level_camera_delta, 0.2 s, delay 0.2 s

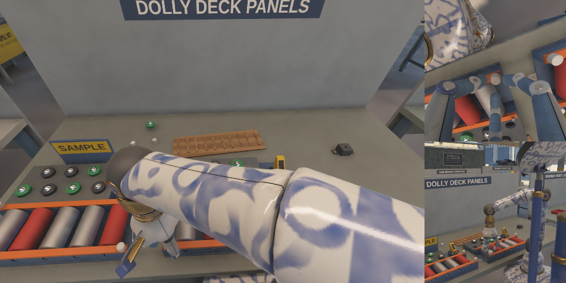R -109 475 173, 1 100 0, -67 1 74, 30, tips 0 -23 146, 20 12 147, -19 11 146. Base. Camera 1418, 0 69 73, 100 0 0

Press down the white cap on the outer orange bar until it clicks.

R500502500500500500486t500507501i492495500m506496500 B500500500
